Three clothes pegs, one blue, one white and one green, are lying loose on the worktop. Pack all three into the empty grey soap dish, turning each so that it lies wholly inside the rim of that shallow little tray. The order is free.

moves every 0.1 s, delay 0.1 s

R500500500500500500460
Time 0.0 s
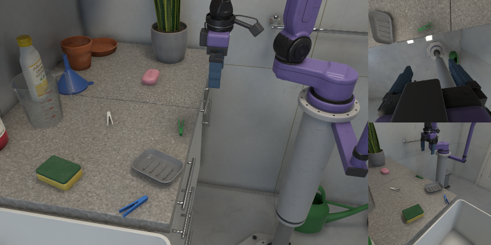C538 R524606438500600500518500598094e581520460

R497504500500506500460
R492510500500514500460
R486516499500524500460
R481521499500533500482
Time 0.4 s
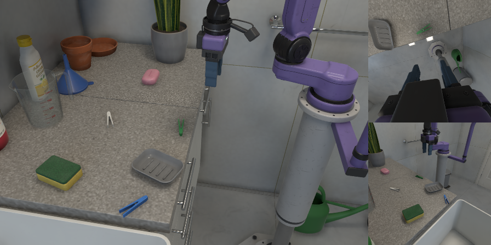C538 R522609438500600500532500595054e578520459

R479524500500537500500
R478526500500538500500
R478528499500539501500
R479529499500539501500
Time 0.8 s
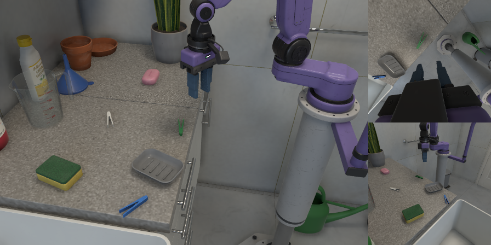C538 R512621437501600500578499562036e564521453

R480530499500537501500
R481531500500535500500
R484528500500527500500
R489524500500517501500
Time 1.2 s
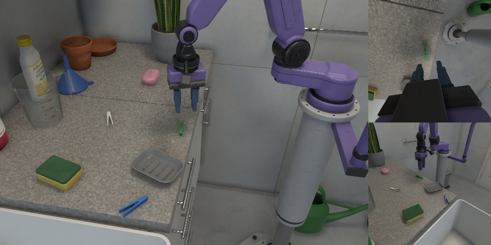C538 R503634437501600500599499512036e548526447

R494515500500508501500
R498506500
hold
R500499500500500500500
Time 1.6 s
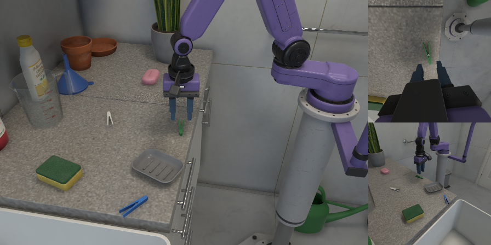C538 R501640437500600500600500501036e541529446

hold
R500500500500500500497
R500510500500500500497
R500526500500501500500
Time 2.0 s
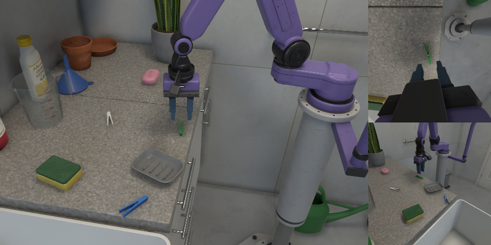C538 R501640437500600500600500501036e541529446

R500530500
R500524500
R500514500
hold
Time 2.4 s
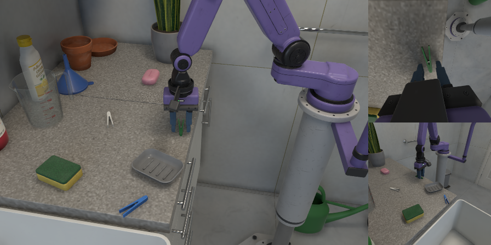C538 R501652437500600500600500500033e531535444

hold
R500500501500500500467
R500500501
hold
hold
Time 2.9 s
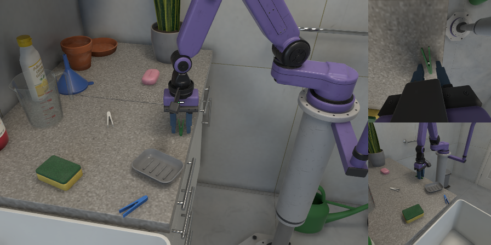C538 R501652437500600500600500500032e531535444

hold
hold
hold
R500496499
R500489499
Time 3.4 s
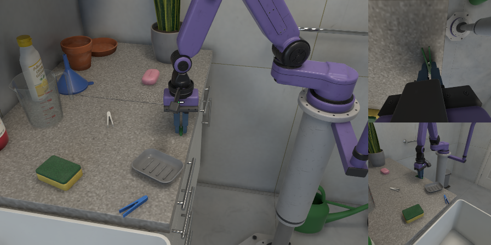C538 R501652437500600500600500500011e531535444

R499482497500498500500
R498476493500495500500
R495475480500485500500
R491478463500472500500
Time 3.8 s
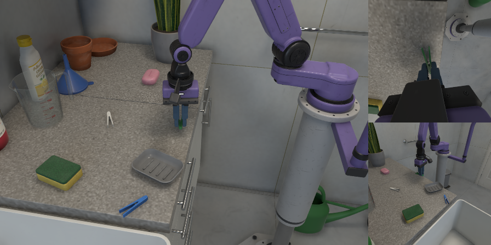C538 R500643435500600500600500506011e537531444

R488486453500463500500
R487494450500461500500
R488502452500462500500
R489509455500465500500
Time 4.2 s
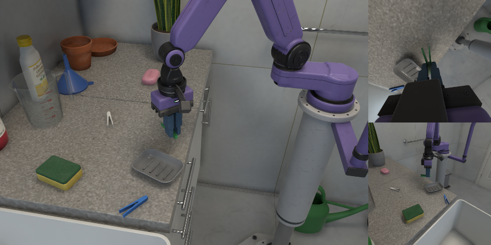C538 R495638414500600500582500558011e538531434

R491511463500472500500
R493510473499480500500
R496507484499489500500
hold
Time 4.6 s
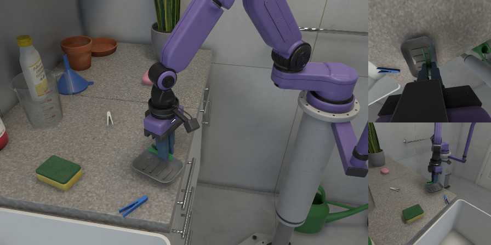C538 R491642400501600500554500584011e533537424

hold
hold
hold
R500509500500501500500
R500517500500502500500
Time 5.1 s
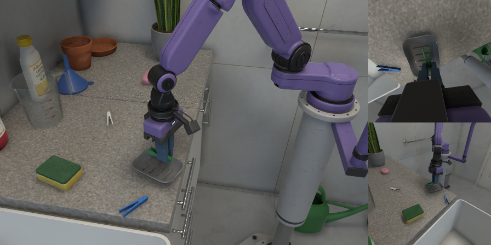C538 R491643399500600500553500585011e532538423

R500516500500502501500
R500512500
R500506500
hold
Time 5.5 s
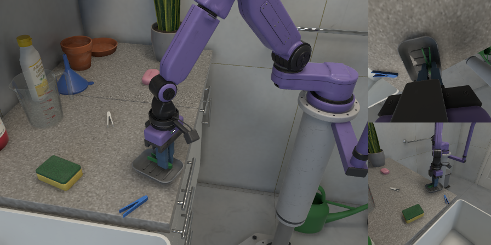C538 R491649399500600500555500584011e529541421

hold
R500500500500500500510
R500500500500500499506
hold
hold
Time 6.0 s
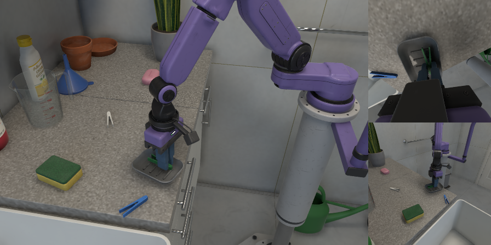C538 R491650399500600500555500584011e529541421

hold
hold
R500496500
R500489500
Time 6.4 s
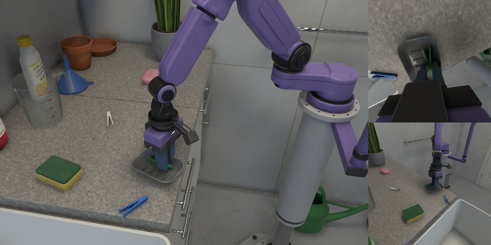C538 R491649399500600500555500584017e529541421

R499482498500497500500
R497479494500492500500e509494505
R494480487500483500500
R490485479500472500500
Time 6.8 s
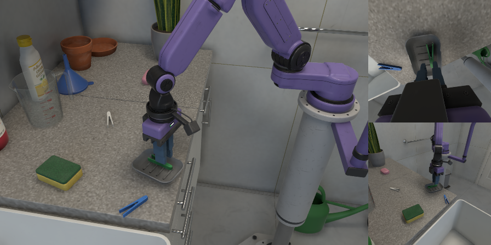C538 R490641397500600500547500588017e532538422

R488491474500465500500
R487496474500463500500
R487499473500463500500
R487501473500463500500
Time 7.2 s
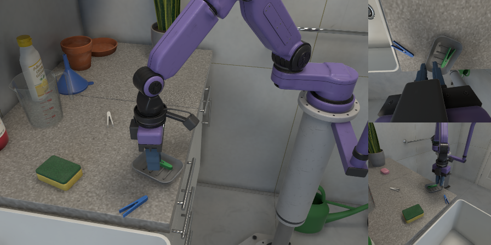C538 R485638386500600500496500600017e531541418

R488504474500464500500
R489506476500466500500
R490507480499472501500
R492506485499481501500
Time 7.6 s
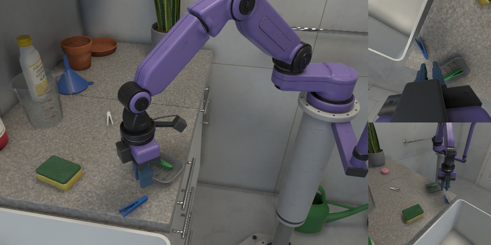C538 R480640375501600500446500584017e527548410

R495504491500489500500
R498502496
hold
hold
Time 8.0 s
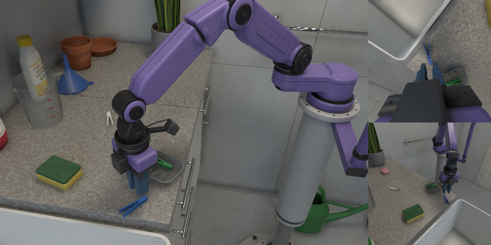C538 R478641371500600500434500575017e525552407

R499515500500500500517
R498528499
R499526499
R500518499
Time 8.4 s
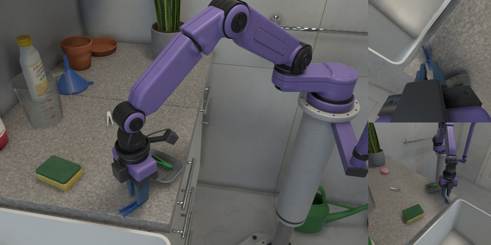C538 R477649371501600500434500575033e523555406

R500509500
hold
R500500500
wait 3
R500500500500501500466
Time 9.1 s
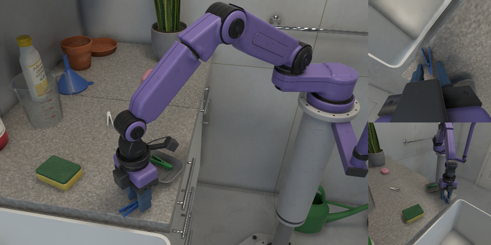C538 R477652371500600500434500575034e522558405

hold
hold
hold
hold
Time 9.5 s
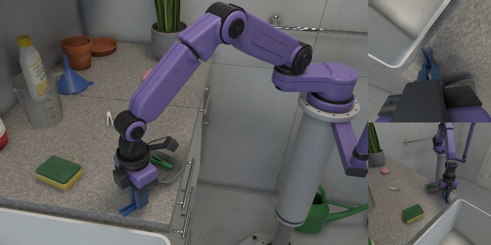C538 R477652371500600500435500576012e522558405

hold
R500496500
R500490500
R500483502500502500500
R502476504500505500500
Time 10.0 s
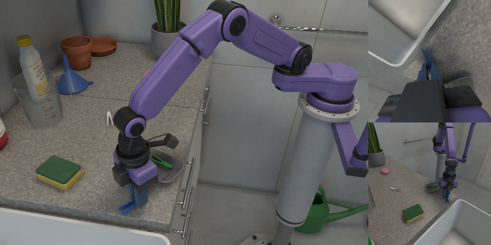C538 R477649371500600500435500576012e523557405

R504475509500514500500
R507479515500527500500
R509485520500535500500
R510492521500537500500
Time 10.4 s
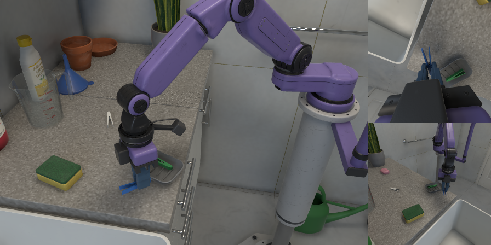C538 R480639376500600500461500592013e526549409

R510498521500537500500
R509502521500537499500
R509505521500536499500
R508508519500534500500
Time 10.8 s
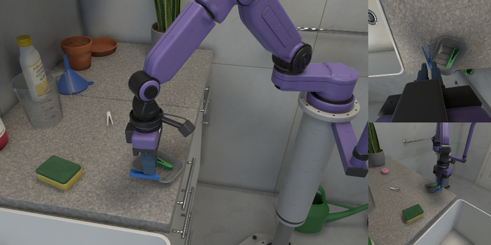C538 R484639386500600500516500599005e529542415

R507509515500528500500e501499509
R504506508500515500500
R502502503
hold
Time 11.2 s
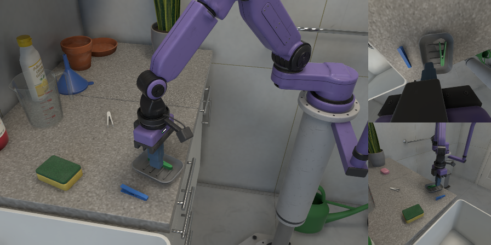C538 R486642391500600500547500588000e530541419

hold
R491498491500499500536
R481497481500498500500
R474500474500496500500
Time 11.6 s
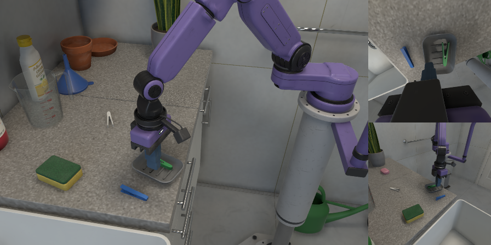C538 R484641388500600500546500589000e529542418

R470504471500496500500
R476508476500497500500
R484510484500498500500
R492506492
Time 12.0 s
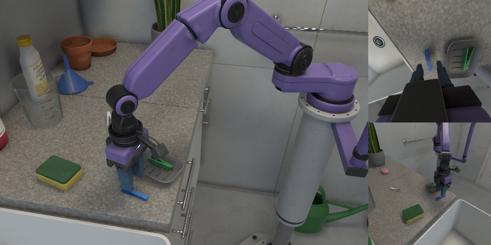C538 R472644377501600500542500591036e521554409

hold
hold
R500500500
R500502500
R500511500500499500500
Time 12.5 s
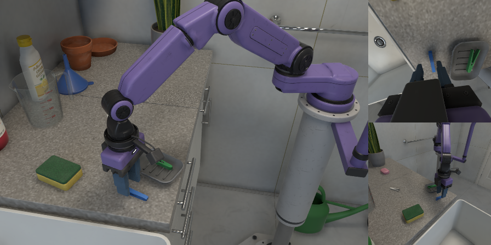C538 R471644376500600500542500591036e521555408

R500519500
R500516499
R500510498
R499504497
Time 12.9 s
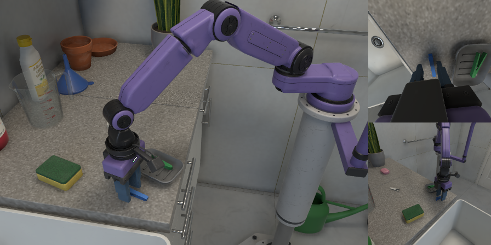C538 R471650376501600500541500591036e519558407

R498500497
R498498496
R498497495
R498497495
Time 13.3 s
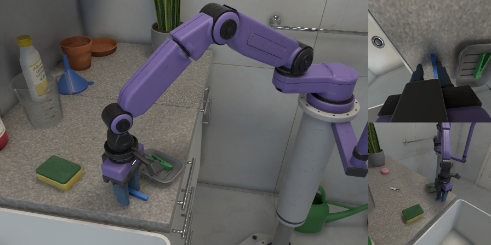C538 R471651375500600500541500591036e519559406

R498497495
R498497496
R499496497
R505491499
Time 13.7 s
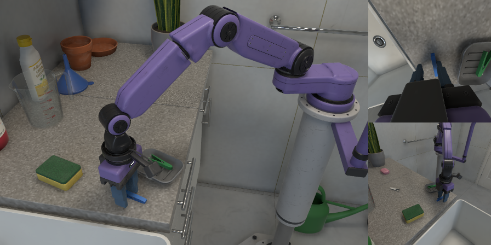C538 R470650373500600500541500591036e519560405

R512487501
R515488502
R514492502
R508496501
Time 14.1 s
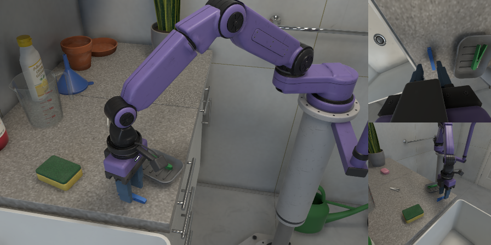C538 R474645373500600500541500591036e522554406

R503499500
hold
hold
R483504508500498500500
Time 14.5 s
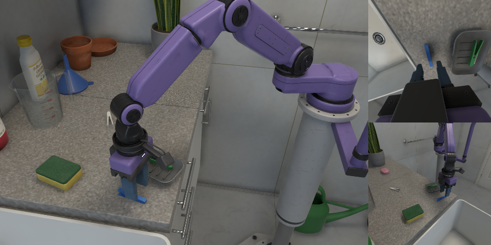C538 R476644373500600500541500591036e524552406

R469508515500496500500
R478510512
R493511503
R499510499
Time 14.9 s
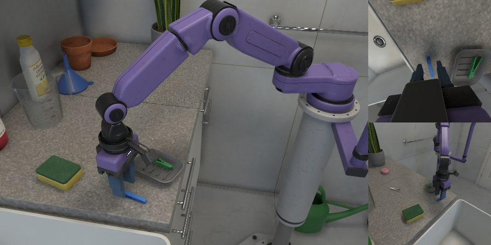C538 R468647377501600500538500593036e518558408

R500508499
hold
hold
hold
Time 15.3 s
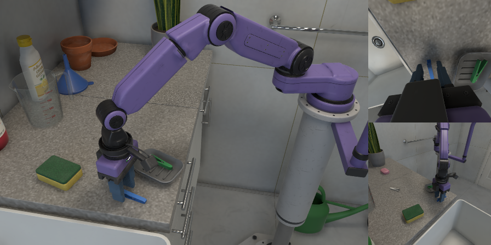C538 R468650377500600500538500593036e518560407

R500500500500500500464
hold
hold
hold
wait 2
